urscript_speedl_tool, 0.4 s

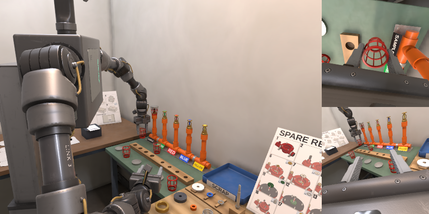R -36 483 836, 19 -1 98, 98 0 -19, 66. L -130 587 1531, 0 100 1, 86 -1 51, 51. Base. Camera 668, 0 25 97, 100 -1 0

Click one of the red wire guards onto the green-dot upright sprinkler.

speedl(in_tool([0.000, 0.000, 0.000, 0.00, 0.00, 0.00]), a=5) # right
rq_move(101) # right
speedl(in_tool([-0.008, 0.007, -0.235, 0.01, -0.01, 0.07]), a=5) # left
rq_move(162) # left
set_base([0.000, 0.000, 0.000])
